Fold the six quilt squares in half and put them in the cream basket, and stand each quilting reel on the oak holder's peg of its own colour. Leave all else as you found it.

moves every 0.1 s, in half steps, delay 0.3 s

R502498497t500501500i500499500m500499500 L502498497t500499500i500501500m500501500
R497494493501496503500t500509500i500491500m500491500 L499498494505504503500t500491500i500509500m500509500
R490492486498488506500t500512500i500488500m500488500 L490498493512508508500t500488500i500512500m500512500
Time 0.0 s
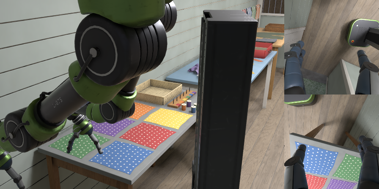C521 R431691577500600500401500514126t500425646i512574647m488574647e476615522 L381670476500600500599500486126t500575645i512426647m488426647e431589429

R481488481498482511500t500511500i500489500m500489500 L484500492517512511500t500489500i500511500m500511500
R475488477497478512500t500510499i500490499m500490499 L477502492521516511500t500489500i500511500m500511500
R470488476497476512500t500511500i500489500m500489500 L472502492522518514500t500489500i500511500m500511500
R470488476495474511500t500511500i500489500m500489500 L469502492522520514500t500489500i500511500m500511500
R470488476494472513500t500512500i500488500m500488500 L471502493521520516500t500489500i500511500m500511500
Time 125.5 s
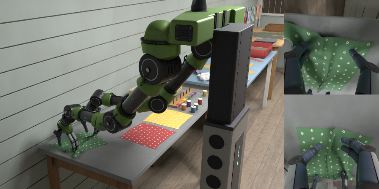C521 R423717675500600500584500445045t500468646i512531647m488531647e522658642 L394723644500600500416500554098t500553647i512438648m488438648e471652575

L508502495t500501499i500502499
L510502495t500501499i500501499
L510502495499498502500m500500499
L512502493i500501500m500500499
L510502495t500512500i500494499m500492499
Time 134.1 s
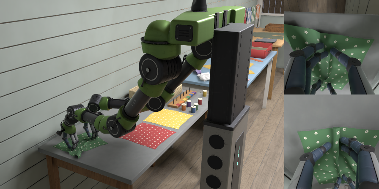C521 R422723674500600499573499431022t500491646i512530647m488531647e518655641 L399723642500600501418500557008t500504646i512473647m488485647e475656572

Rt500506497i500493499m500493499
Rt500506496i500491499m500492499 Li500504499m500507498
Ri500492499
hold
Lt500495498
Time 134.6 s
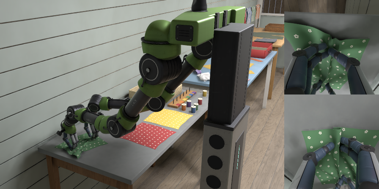C521 R422723674501600500573499431012t500499644i512528646m488528646e518655641 L399723642500600500418500557000t500500644i512480646m488488646e476656572

hold
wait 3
Rt500506497i500489498m500493499 Lt500491495i500506498m500511496
Rt500510494i500486496m500490497 Lt500487493i500509497m500514495
Rt500510494i500486497m500490497 Li500509497m500514494
Rt500509495i500490498m500489497
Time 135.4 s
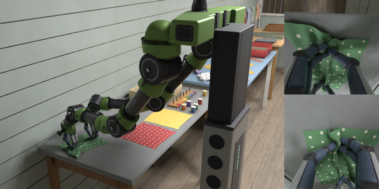C521 R422723674501600499573499431008t500501643i512528646m488525646e518655641 L399723642500600500418500557000t500500644i512481646m488488647e475656572

Rt500507497 Lt500488493i500508498
R502500501 L501500498
Ri500492498m500491498
R503500499t500508496 L501498498m500515495
R503498499
Rm500490498 L501496498
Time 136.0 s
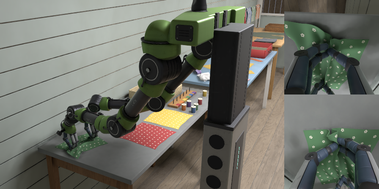C521 R422723674500600500573499431000t500506641i512519645m488521645e518655641 L399723642500600500418500557000t500498643i512484645m488488646e476656572

R503496499i500491497m500490497 Lt500487492m500515494
R503494499i500490497 L500494500
R503492499 L500492500
R503488499 L500486500
R503484499 L503482499
R503478499 L504476498
R501470498 L504470498
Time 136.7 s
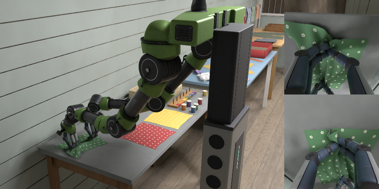C521 R422723674500600500573500431000t500506641i512520645m488521646e519656641 L399722642500600500418500557000t500499643i512485645m488488647e476656572

R501462498 L501462498
R501458498 L501458498
R503456499 L500456500
R503458499 L501460498
R503464499 L501464498
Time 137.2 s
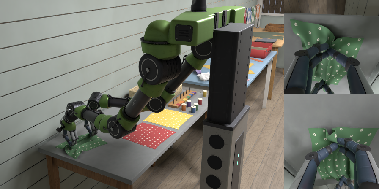C521 R422718674500600500573500431000t500506641i512519645m488520645e519656641 L399717642500600500418500557000t500499643i512485645m488488647e476657571

R502470501 L503470499
R502478501 L503478499
hold
L501492498
hold
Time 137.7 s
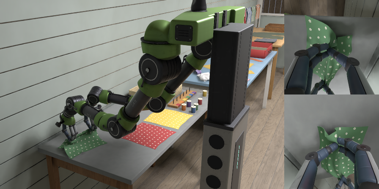C521 R422710674500600500573500431000t500506641i512519645m488520645e519656641 L399710642500600501418500557000t500499643i512485645m488488647e476657571

hold
hold
R503488499500498500500 L503490499
R503478499500496500500 L503480499
R502464501500492500500 L504466498
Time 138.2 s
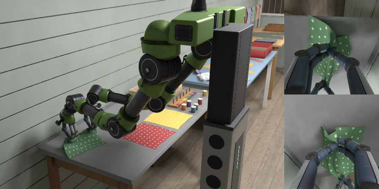C521 R422709674500600500573500431000t500506641i512519645m488520645e519656641 L399708642500600500418500557000t500499643i512485645m488488647e476657571

R501456503500488500500 L504454498499498502500
R502450504500486500500 L504448498
R502446504500486500500 L504446498
R502446504500486500500 L504448498500498500500
R502446504500486500500 L504448498
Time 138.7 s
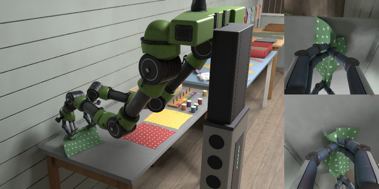C521 R422703674500600500576500435000t500506641i512519645m488520645e519656641 L400703642500600500417500556000t500499643i512485645m488488647e476657572

R501446506500486500500 L504448498500498500500
R501444506500486500500 L504446498
R500434512501490503500 L501434506500498500500
R499424521502494504500 L499422516501496503500
R493420529502496504500 L493416526502496504500
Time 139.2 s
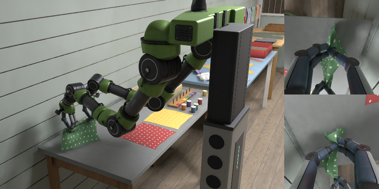C521 R422694675500600500581500442000t500506641i512519645m488520645e518655642 L400693642500600501417499555000t500499643i512485645m488488647e476656573

R486420533502496504500 L489420528502496504500
R478428534504498505500 L480428530504498505500
R473436535506498506500 L475436531505498508500
R463444535506500509500 L462444533505500510500
R454450537507500512500 L454452535507500512500
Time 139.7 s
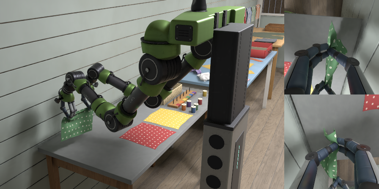C521 R420678680498600501585502447000t500506641i512519645m488520645e515652645 L399677646498600502416497553000t500499643i512485645m488488647e473652577

R449462534507500512500 L449462531507500512500
R452472531508500510500 L451472528506500509500
R461480523506500509500 L461480520505500508500
R473486516 L472488513503500507500
L484492506
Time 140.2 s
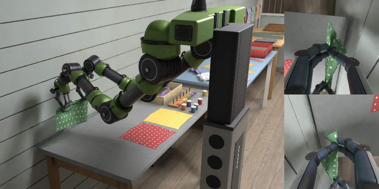C521 R411667687491600505584510447000t500506641i512519645m488520645e508645649 L390667653491599506416490553000t500499643i512485645m488488647e467645582

hold
R502498501
hold
hold
hold
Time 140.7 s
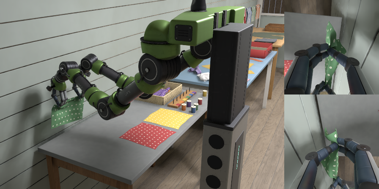C521 R406665690489599507584513448000t500506641i512519645m488520645e505641650 L385665656488599507416486553000t500499643i512485645m488488647e465641585

hold
hold
hold
hold
hold
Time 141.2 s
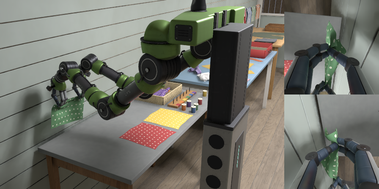C521 R406665690488599507584514448000t500506641i512519645m488520645e505641650 L385665656488599507416486553000t500499643i512485645m488488647e465641585

hold
hold
hold
hold
hold
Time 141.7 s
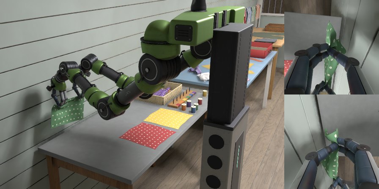C521 R406665690488599507584514448000t500506641i512519645m488520645e505641650 L385665656488599507416486553000t500499643i512485645m488488647e465641585

R503514499 L502514497
R503530499502500501500 L502532497502498501500
R504554498 L502554497
R504566498502500504500 L500566496502498504500
R505574496502498504500 L503572492502500504500
R503572495 L504572491502500504500
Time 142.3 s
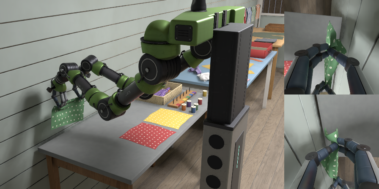C521 R406668690488599508584514448000t500506641i512519645m488520645e506642650 L385668656488599508416486552000t500499643i512485645m488488647e465641584

R508568491504500505500 L508568488504500505500
R513566487503500507500 L511566486503500507500
R529560481506500509500 L526560479505500508500
R542556475505500510500 L542556472505500510500
R553554470507500512500 L552554467507500512500
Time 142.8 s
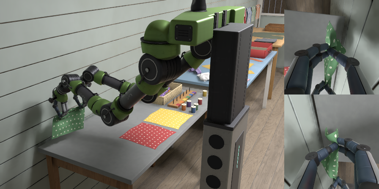C521 R406682689486599509584517448000t500506641i512519645m488520645e510646648 L386682655485598509416483552000t500499643i512485645m488488647e468647581

R554552468507500512500 L555552466507500512500
R554552468509500513500 L552550467509500513500
R552552467509500513500 L551552466509500513500
R552552467509500513500 L549552465509500513500
R552550467509500513500 L551552466509500513500
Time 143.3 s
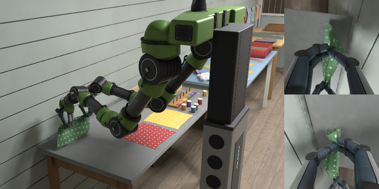C521 R415693684479597513582525449000t500506641i512519645m488520645e521657643 L394693650479597513418475551000t500499643i512485645m488488647e478657572

R554550468509500513500 L552550467507500514500
R554550468509500513500 L552550467507500514500
R554548468507500514500 L553548465507500514500
R555548466507500514500 L553548465509500513500
R555546466509500513500 L553546465509500513500
